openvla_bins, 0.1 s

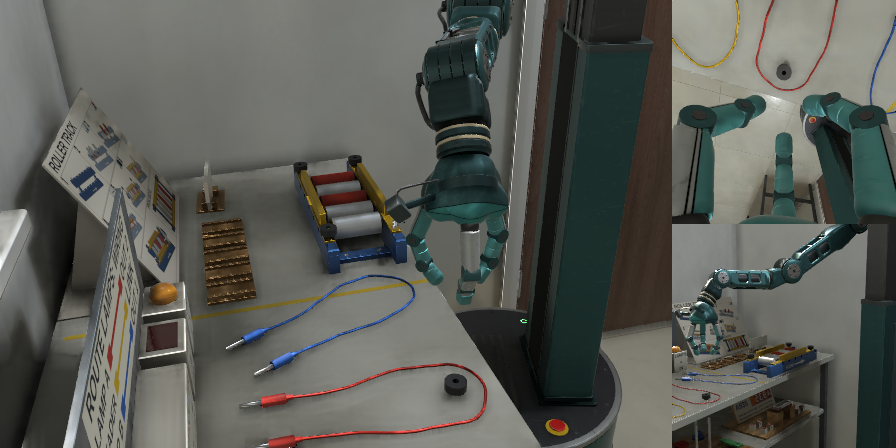R 148 66 784, 5 89 46, -1 -46 89, 41, tips 0 -29 153, 25 15 152, -25 14 152. Base. Camera 603, -5 -89 -46

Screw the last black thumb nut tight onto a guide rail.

128 134 131 128 128 128 72 128 128 128 128 128 128 128 128 128 128 128 128
